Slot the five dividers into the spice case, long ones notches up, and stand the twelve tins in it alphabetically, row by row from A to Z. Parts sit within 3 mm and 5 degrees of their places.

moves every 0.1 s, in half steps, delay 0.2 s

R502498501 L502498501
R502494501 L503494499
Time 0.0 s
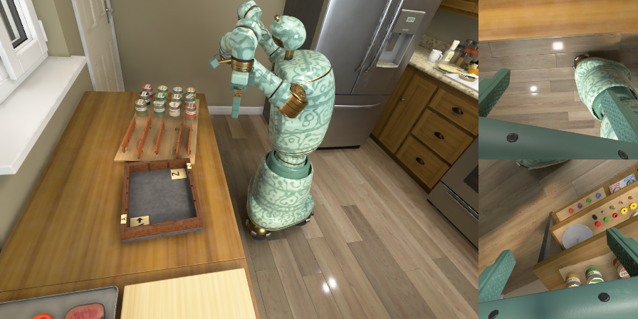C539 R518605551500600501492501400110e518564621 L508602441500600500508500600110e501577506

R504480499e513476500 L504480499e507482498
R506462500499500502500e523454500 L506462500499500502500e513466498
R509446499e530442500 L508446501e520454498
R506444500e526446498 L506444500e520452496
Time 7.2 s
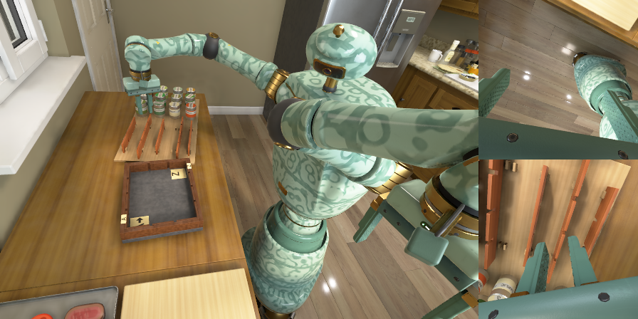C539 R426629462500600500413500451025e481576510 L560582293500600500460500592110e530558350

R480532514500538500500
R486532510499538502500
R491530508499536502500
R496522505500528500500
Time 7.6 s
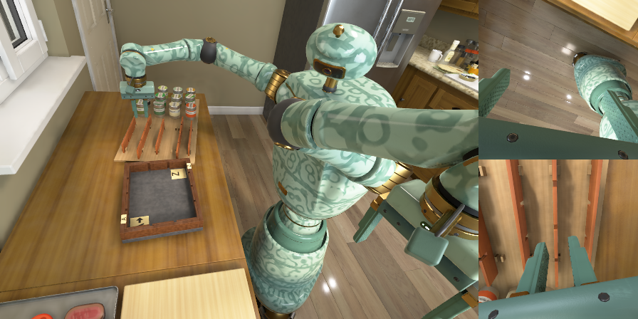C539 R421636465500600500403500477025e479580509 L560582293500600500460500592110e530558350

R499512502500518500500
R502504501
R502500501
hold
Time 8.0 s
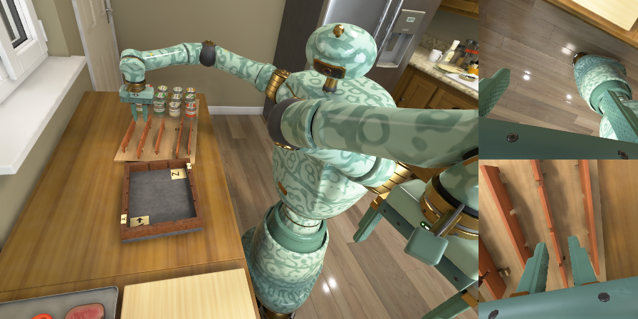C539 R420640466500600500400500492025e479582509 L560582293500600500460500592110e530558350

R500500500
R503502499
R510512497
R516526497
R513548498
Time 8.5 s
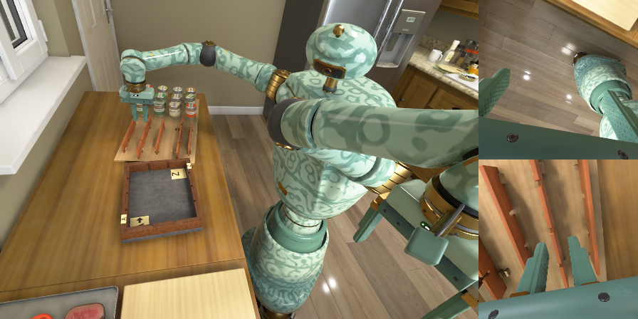C539 R421640466500600500400500491025e479583509 L560582293500600500460500592110e530558350

R509566499
R504562499
R502544501
R502524501
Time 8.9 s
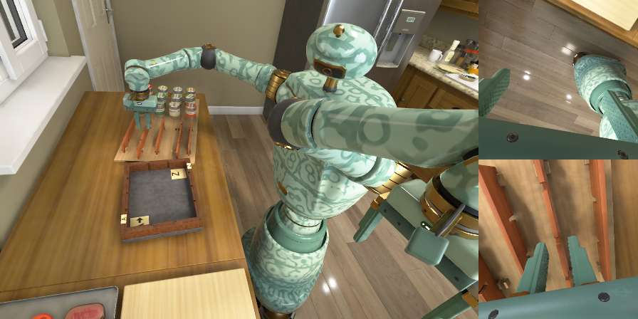C539 R423651465500600500400500491025e479588510 L560582293500600500460500592110e530558350

R502514501
hold
R500502500
hold
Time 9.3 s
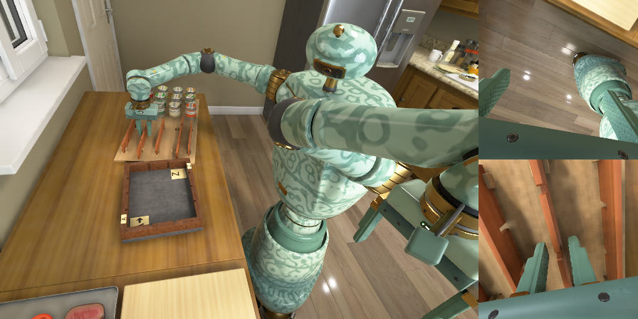C539 R423657466500600500400500491025e479590510 L560582293500600500460500592110e530558350

R500498500500500500475
hold
hold
hold
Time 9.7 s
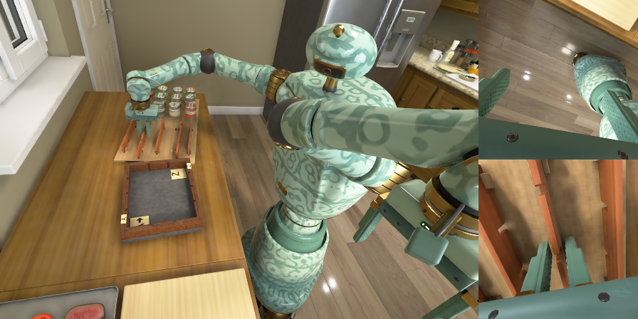C539 R423657466500600500400500491006e479590510 L560582293500600500460500592110e530558350

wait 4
R503498499
hold
hold
hold
R502472501
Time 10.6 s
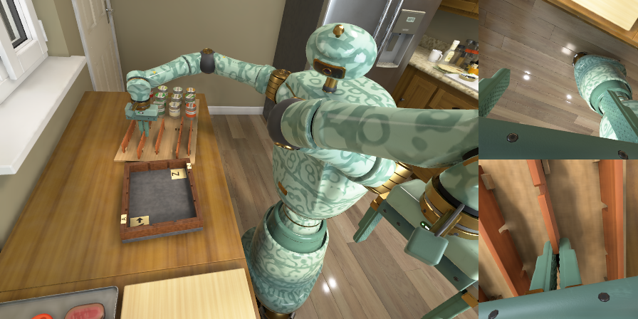C539 R423657465500600500400500491006e479590510 L560582293500600500460500592110e530558350

R503446497
R511428474
R519428445500496500500
R527450414502494501500
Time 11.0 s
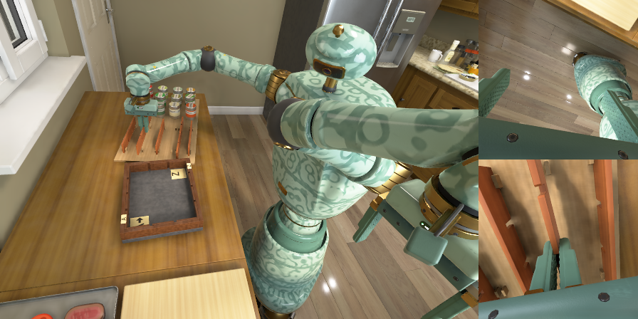C539 R424648464500600500400500491006e479586510 L560582293500600500460500592110e530558350

R533476397502492501500
R535494390502492501500
R538498388500492500500
R538498388500492500500
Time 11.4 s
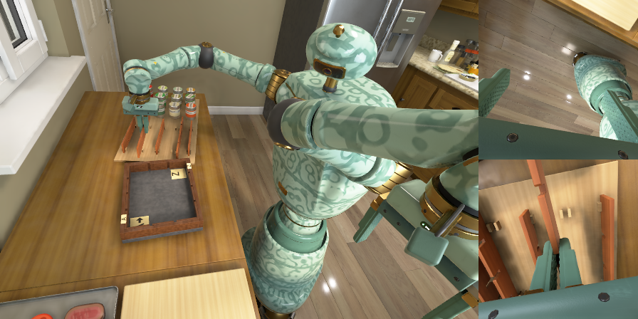C539 R430641444499600501401500486006e476582500 L560582293500600500460500592110e530558350

R536498388500492500500
R535500390500492500500
R535500390500492500500
R538498388500492500500
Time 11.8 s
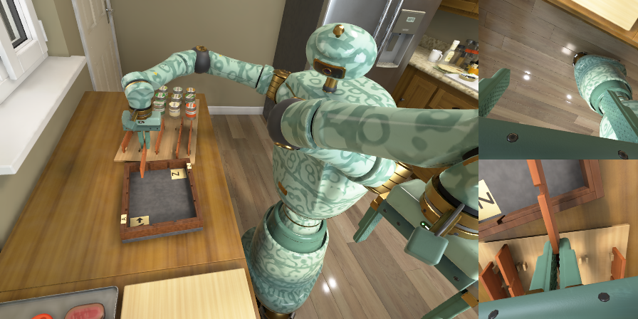C539 R438641421500600502402500481006e473582483 L560582293500600500460500592110e530558350

R538498388500492500500
R537498392501492503500
R532500399501492503500
R524506424499494502500
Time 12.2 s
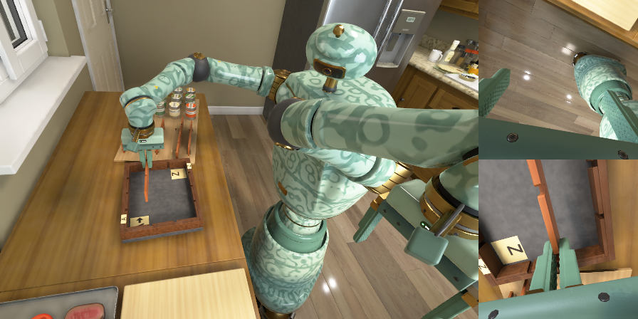C539 R445641398499600504403500475006e474582463 L560582293500600500460500592110e530558350

R515512455
R506510483
R501504496500498500500
hold
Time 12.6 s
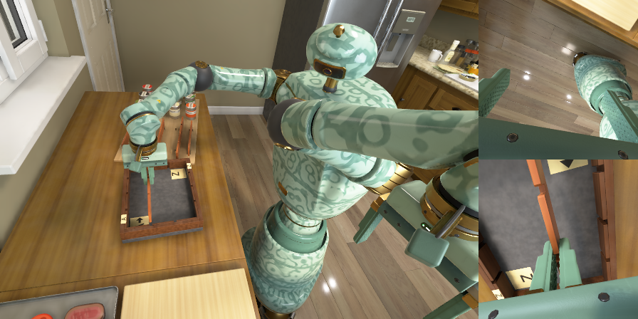C539 R449643386499600503404500473006e476583452 L560582293500600500460500592110e530558350

R502498501500500500500
hold
hold
R499510502
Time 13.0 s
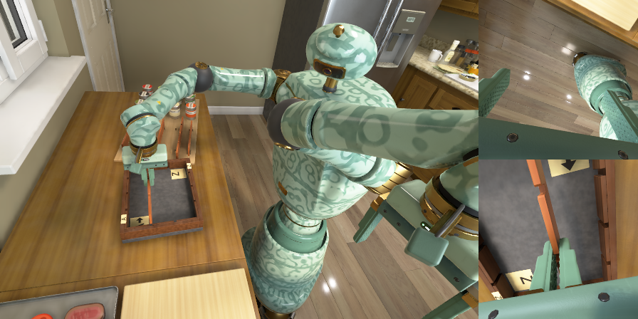C539 R449643386499600503404500472006e476584452 L560582293500600500460500592110e530558350

R499518502
R500516500
R501506498
R501506498496500499500
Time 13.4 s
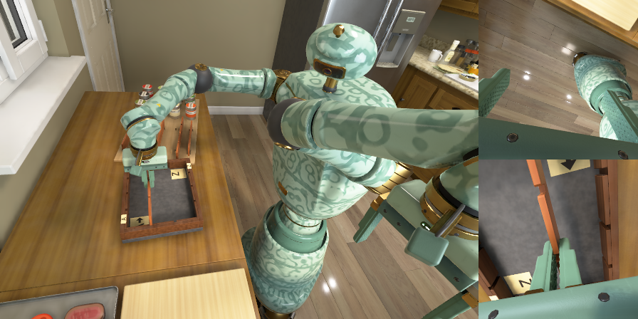C539 R449646386499600504404500472006e476585452 L560582293500600500460500592110e530558350

R502510501492500497500
R502518501
R502524501
R500526500
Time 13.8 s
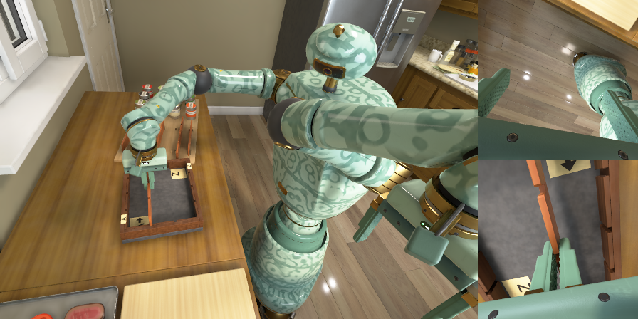C539 R449648386500600500404500472006e475587453 L560582293500600500460500592110e530558350

R502526501
R502520501
R500510500
R500504500
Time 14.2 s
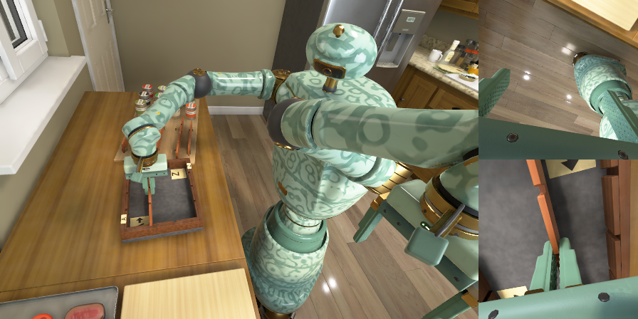C539 R449654386500600500404500472006e475590453 L560582293500600500460500592110e530558350

hold
hold
R502500501500500500517
hold
hold
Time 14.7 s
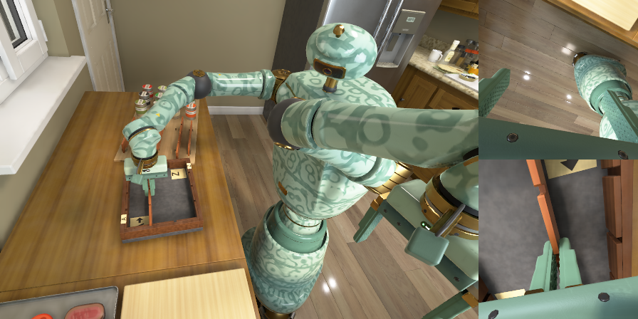C539 R449654386500600500404500472008e475591453 L560582293500600500460500592110e530558350

hold
R502496501
R502478501
R501456503
R501428511
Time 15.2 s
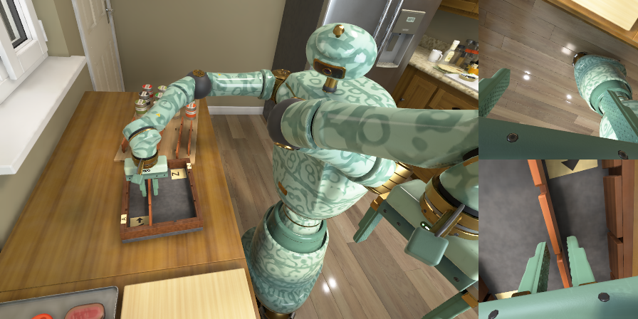C539 R449653386500600500404500472023e475590453 L560582293500600500460500592110e530558350

R502416524500502500500
R506432557500504500500
R510462588500506500500
R511486605500508500500
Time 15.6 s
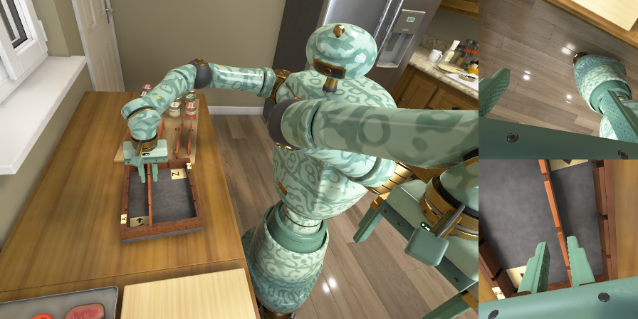C539 R449638392499600500404500473023e474581460 L560582293500600501460500592110e530558350

R510494609501508498503
R511500609501508498500
R511500609501508498500
R511500609501508498500
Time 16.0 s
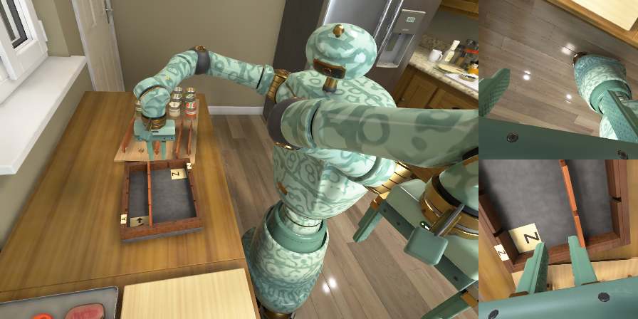C539 R451637414499600500402499479026e473579483 L560582293500600501460500592110e530558350

R511500609501508498500
R511500609503508499500
R511500609503508499500
R510500609501508498500
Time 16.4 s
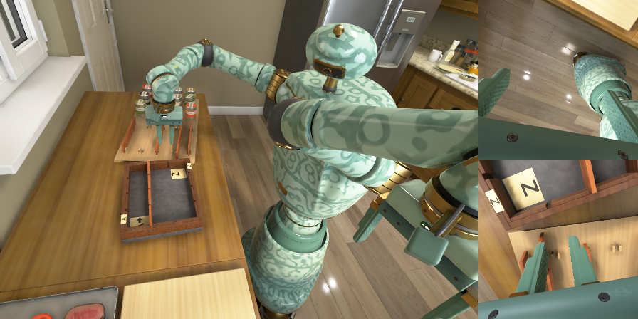C539 R453636436499600499401499484026e478579505 L560582293500600501460500592110e530558350

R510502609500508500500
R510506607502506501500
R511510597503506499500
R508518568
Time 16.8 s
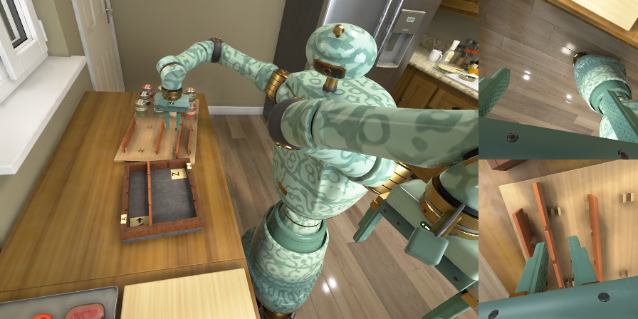C539 R455637458499600499401499489026e487582523 L560582293500600501460500592110e530558350

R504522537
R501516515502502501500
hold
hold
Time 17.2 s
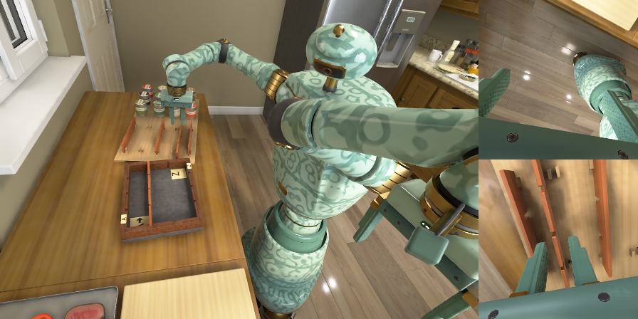C539 R456640467500600500400500491026e493585530 L560582293500600500460500592110e530558350

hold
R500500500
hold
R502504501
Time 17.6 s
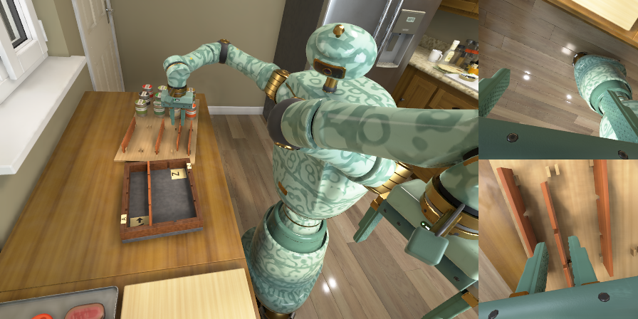C539 R456641468500600500400500492026e493585530 L560582293500600500460500592110e530558350

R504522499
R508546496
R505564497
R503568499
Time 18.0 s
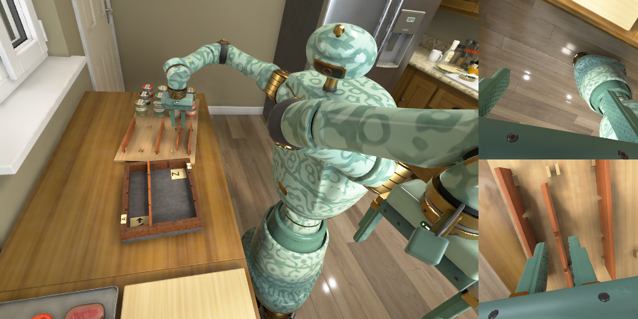C539 R456645467500600500400500492026e492586530 L560582293500600500460500592110e530558350

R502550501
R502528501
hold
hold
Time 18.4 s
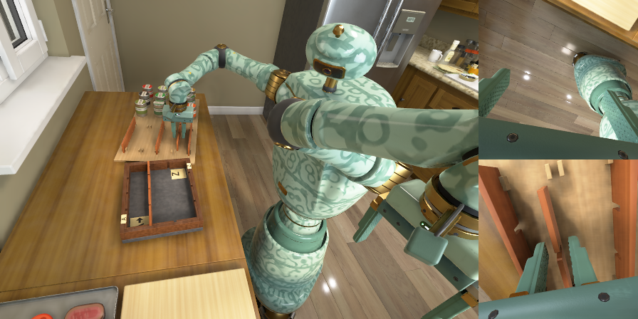C539 R456656467500600500400500492026e492590530 L560582293500600500460500592110e530558350

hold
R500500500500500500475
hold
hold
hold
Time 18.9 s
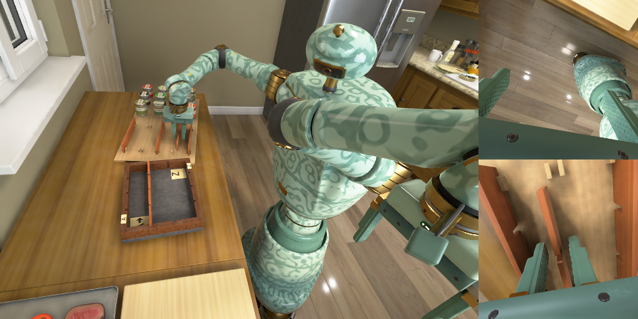C539 R456657467500600500400500492005e492590530 L560582293500600500460500592110e530558350

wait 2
R502476501
R501450496
R501424484500498500500
R504416463
